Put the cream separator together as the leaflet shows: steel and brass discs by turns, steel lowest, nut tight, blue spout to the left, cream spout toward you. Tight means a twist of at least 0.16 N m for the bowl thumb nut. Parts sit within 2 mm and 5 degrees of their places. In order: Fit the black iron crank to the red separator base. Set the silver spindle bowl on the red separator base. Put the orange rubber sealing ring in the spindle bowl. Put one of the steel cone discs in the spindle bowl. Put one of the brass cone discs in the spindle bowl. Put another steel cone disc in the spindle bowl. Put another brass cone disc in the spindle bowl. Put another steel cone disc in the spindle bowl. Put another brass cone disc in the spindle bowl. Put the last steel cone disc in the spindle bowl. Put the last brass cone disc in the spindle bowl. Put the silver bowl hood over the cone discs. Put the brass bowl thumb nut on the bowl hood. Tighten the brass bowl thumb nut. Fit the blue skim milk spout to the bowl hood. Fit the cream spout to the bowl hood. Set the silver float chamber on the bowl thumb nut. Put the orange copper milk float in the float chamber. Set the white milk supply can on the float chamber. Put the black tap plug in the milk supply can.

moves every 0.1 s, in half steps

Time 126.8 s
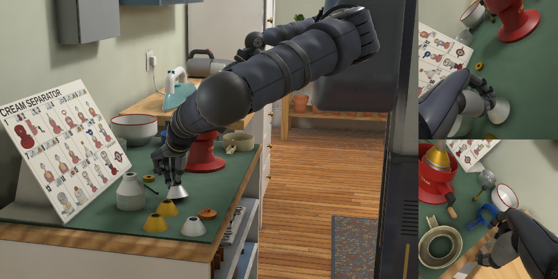C515 R514584688500600501403500478037t515511625i515583626m507543574r490540566l479539560e617519705 L478613563499600503546503411000t515460624i524445625m506445625r490459557l478459552e509537466

L511446538502500501500
L516436560
L520430572502500501500r500498499e462480550
L519428578504500501500e459476555
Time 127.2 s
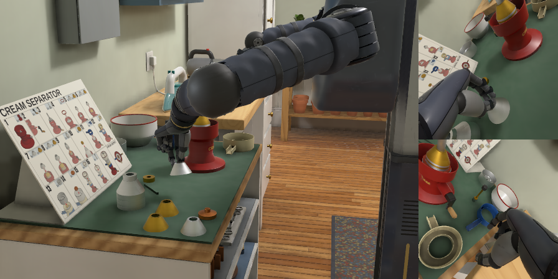C515 R514584688500600501403500478037t515511625i515583626m507543574r490540566l479539560e617519705 L479601572498600504546504412000t515460624i524445625m506445625r490458556l478458551e504534472

L519428578
L520428576502500501500
L520426576504500501500
L520428576503500503500
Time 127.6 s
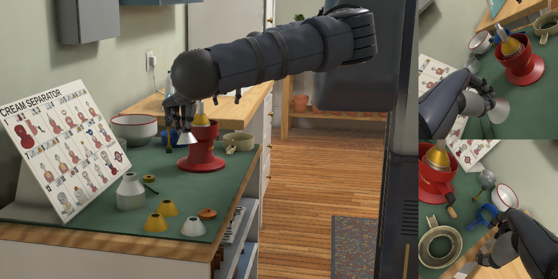C515 R514584688500600501403500478037t515511625i515583626m507543574r490540566l479539560e617518705 L483583591497600507546507412000t515460624i524445625m506445625r490457556l478458551e496529485

L520430576503500503500
L518428576e476468574
L518428576504500501500e480462574
L520428576504500501500t501487495m499509495e485462573
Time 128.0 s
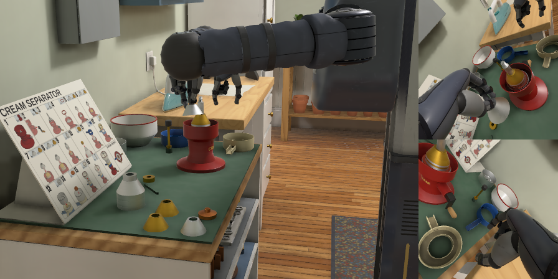C515 R514584688500600501403500478037t515511625i515583626m507543574r490540566l479539560e617518705 L487568608496600509546510412000t515460624i524445625m506445625r490457556l478458551e491522501

L520432576504500501500e490466577
L520448581503500503500e493474581
L520472583503500503500e499488581
L517508567504500501500e503508563
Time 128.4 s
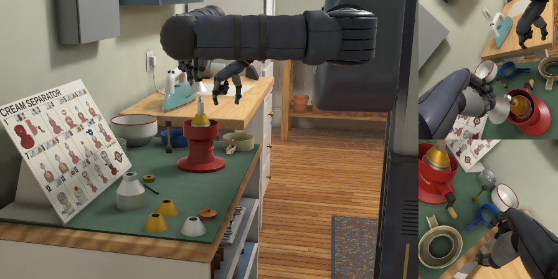C515 R514584688500600501403500478037t515511625i515583626m507543574r490540566l479539560e617518705 L491556625494599511546512412000t515460624i524445625m506445625r490457556l478458551e490516519

L513538544
L507546520
L505534504
L503518497
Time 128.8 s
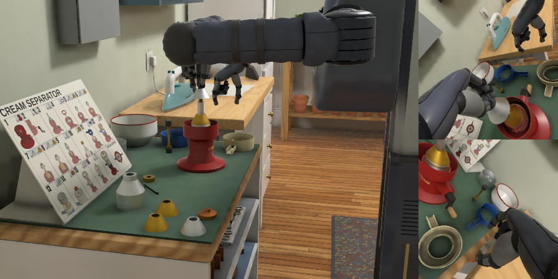C515 R514584688500600501403500478037t515511625i515583626m507543574r490540566l479539560e617519705 L492564631494599512546513412000t515460624i524445625m506445625r490457556l478458551e490520524

hold
hold
L502502501501500503500
Lt501490497i499505498m500507497
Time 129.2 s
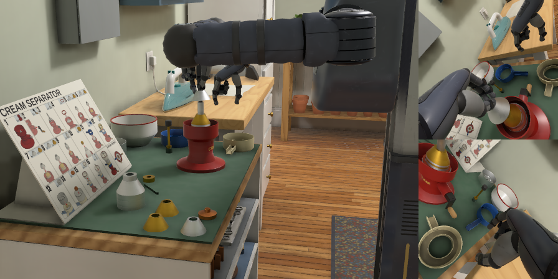C515 R514584688500600501403500478037t515511625i515583626m507543574r490540566l479539560e617519705 L492564631494599512546514412000t515460624i524445625m506445625r490457556l478458551e490521524

Lt500497499i500502499m500502499
L503500499t500501500i500499500m500499500
L503500497496500499500t500502500i500497500m500497500
L507502494494500498500t500503500i500496500m500496500
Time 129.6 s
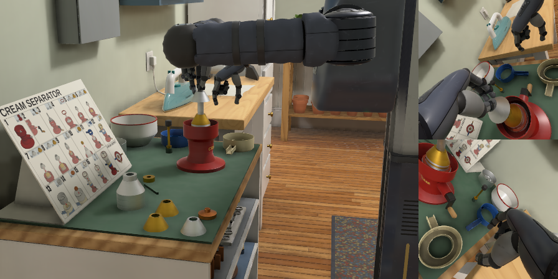C515 R514584688500600501403500478037t515511625i515583626m507543574r490540566l479539560e617519705 L492564631494599511546513412003t515462625i524444625m506444625r490457556l478458551e490521524

L508504495494500498500t500504500i500495500m500496500
L508506495493500497500t500512499i500488500m500488500r500502504l500502504
L507508494493500497500t500518499i500485500m500485500r500501503l500501503
L504512495493500495500t500514500m500487500r500502507l501502506
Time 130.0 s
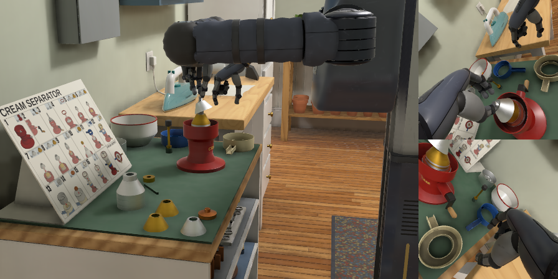C515 R514584688500600501403500478037t515511625i515583626m507543574r490540566l479539560e617519705 L493565630496600507546508412024t515472624i524433625m506433625r490458558l478460553e490520525

L503516497493500495500i500493500r500501504
L503516497493500497500r500500504l500500503
L503516497494500498500r500500502l500500502
L503514497494500498500r500500502l500500502
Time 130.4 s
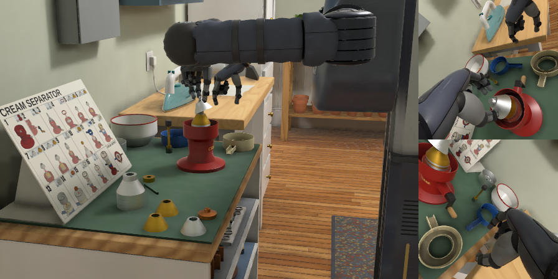C515 R514584688500600501403500478037t515511625i515583626m507543574r490540566l479539560e617519705 L493569629499600502546502411039t515480624i524426625m506426625r490459563l478460557e490520526

L505514498
L504514500498500499500r500500502
L504514500r500501501l501500501
L503512499r500501501
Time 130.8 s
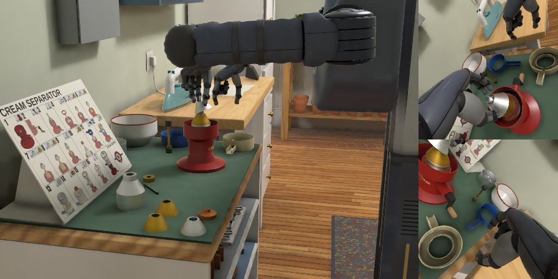C515 R514584688500600501403500478037t515511625i515583626m507543574r490540566l479539560e617519705 L493571629500600500546500411039t515480624i524426625m506426625r490459565l478461559e491521527

L503512499
L503512499
hold
hold
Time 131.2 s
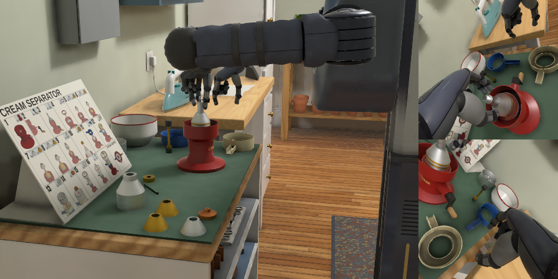C515 R514584688500600501403500478037t515511625i515583626m507543574r490540566l479539560e617519705 L493573629500600500546500411039t515480624i524426625m506426625r490460566l479461560e491523527

hold
L503488499
L503472499t500495500i500503500m500504500
L501448487t500488500i500511500m500511500e497468490
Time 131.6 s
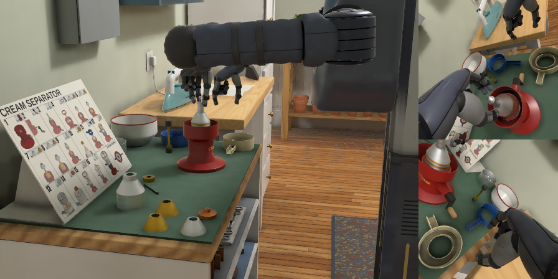C515 R514584688500600501403500478037t515511625i515583626m507543574r490540566l479539560e617519705 L493570629499600500546500411038t515480624i524427625m506427625r490460566l479461560e491521527

L496436471500498500500m500511500
L488456442500496500500t500498500i499500500m501500500
L482492414500494500500t501494498i499502499m500502499r500500499l500500499
L478526401500494500500t500500499i500501500m500501500r500500501l500501500
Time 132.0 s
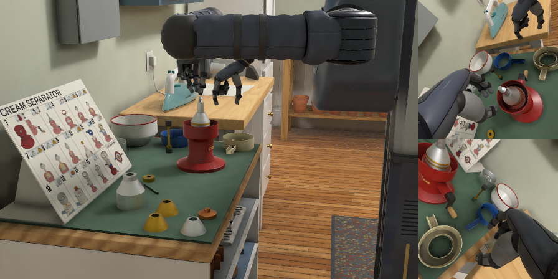C515 R514584688500600501403500478037t515511625i515583626m507543574r490540566l479539560e617519705 L491562617499600500549501413023t515471624i523433625m506433625r490460566l479461559e490516515

L477548403502494501500t501494498i500505499m500505499r500500499l500500499e508528402
L480558407t501491498i500506499m500506499r500500497l500500497
L482558407500496500500t501488497i499506499m500506498r500500497l501500497
L480556407500494500500r500500497l501500497
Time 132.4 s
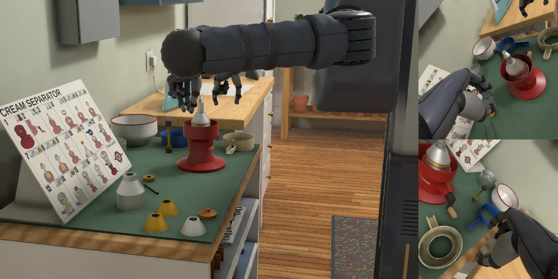C515 R514584688500600501403500478037t515511625i515583626m507543574r490540566l479539560e617519705 L485572597499600501552502415006t516461622i523440624m506441624r490460563l479461557e493523494

L480556407500494500500t499508502i501496501m500498501r500500503l500500503
L480556407500494500500t499505502i501498501m500500501r500500502l500500502e538522418
L480556407500494500500t499510503i501496501m500496502r500500503l500500503e542514418
L478556406500494500500t500500501i500501500m500500501
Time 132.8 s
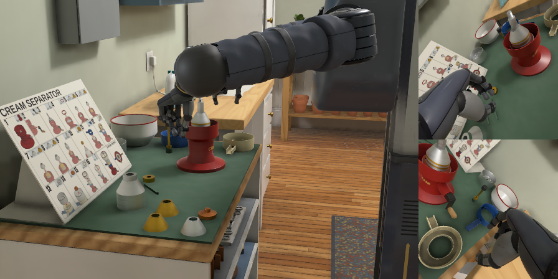C515 R514584688500600501403500478037t515511625i515583626m507543574r490540566l479539560e617518705 L481583579499600502555502417010t515464623i524438625m506441624r490460565l479461559e501528474

L480556407500494500500t500503501i500500501m500498501
L480554407500494500500
L480554407500494500500
L480552413
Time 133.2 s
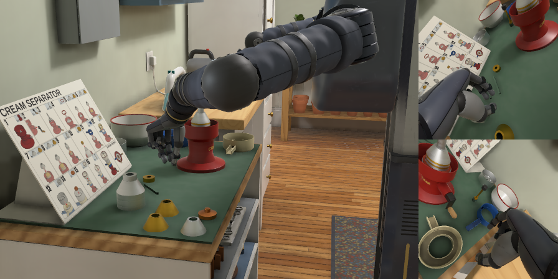C515 R514584688500600501403500478037t515511625i515583626m507543574r490540566l479539560e617519705 L475596556499600502559503420014t515467624i524438626m506439625r490460566l479461559e513530459

L482548424502496501500
L489534446501496503500e521496480
L496522466
L499508487
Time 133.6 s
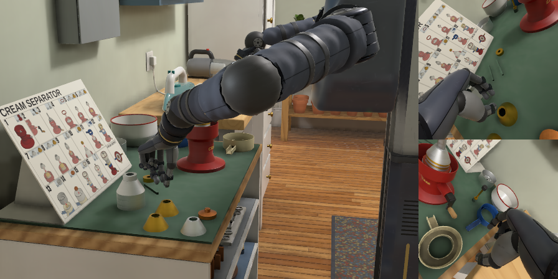C515 R514584688500600501403500478037t515511625i515583626m507543574r490540566l479539560e617518705 L472603544498600503561504421014t515468624i524438626m506439625r490460566l479461559e520530453

L501504496
hold
hold
L504514501
